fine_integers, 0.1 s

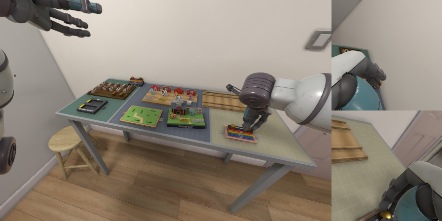R 700 -315 49, 0 -1 -100, 48 -88 1, 13, tips 20 43 152, 33 74 153, 9 79 154. L 657 300 446, 76 -62 -21, -54 -77 33, 119, tips 21 14 152, 30 -130 154, 6 -130 154. Base. Camera 250 12 455, 78 11 -62, 14 -99 0
69969,-31471,4868,30378,7757,-52,1348,1956,4274,15241,3313,7447,15345,894,7877,15418,65715,29972,44606,20234,-3449,14476,11900,2140,1351,15194,2993,-12957,15361,580,-13009,15449,0,0,0

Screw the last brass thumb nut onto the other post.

69926,-31548,4754,30387,7744,-82,3036,2156,3274,15241,3313,8547,15345,894,8394,15426,65706,29946,44619,20236,-3450,14475,11900,2134,1349,15194,2994,-12955,15362,580,-13005,15450,-1,-19,-1
